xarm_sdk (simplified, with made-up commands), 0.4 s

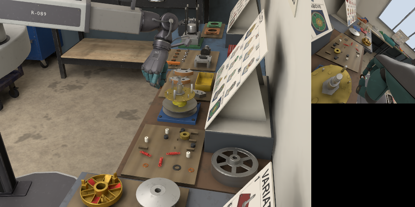R 619 4 115, 2 -2 -100, -48 -88 1, 0, tips 18 35 104, 19 60 104, 7 32 72, -8 28 66, -17 31 57. Base. Camera 625 -1052 660, -2 87 -50, 100 0 -4
arm.set_servo_cartesian([619.1, 4.1, 115.2, 179.5, -1.3, -28.6])
arm.set_gripper_position(0)
arm.move_thumb(18.0, 34.6, 104.3)
arm.move_index(18.6, 60.0, 104.4)
arm.move_middle(6.6, 31.6, 72.1)
arm.move_ring(-7.8, 28.2, 65.7)
arm.move_little(-16.6, 30.8, 57.1)
base.move(0.0, 0.0, 0.0)

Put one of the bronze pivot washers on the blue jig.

arm.set_servo_cartesian([663.3, 56.2, 128.1, 180.5, -0.5, -45.5])
arm.move_thumb(18.2, 40.3, 100.5)
arm.move_index(19.9, 52.2, 100.2)
arm.move_middle(6.6, 32.2, 70.5)
arm.move_ring(-7.9, 28.8, 63.4)
arm.move_little(-16.6, 31.1, 57.5)
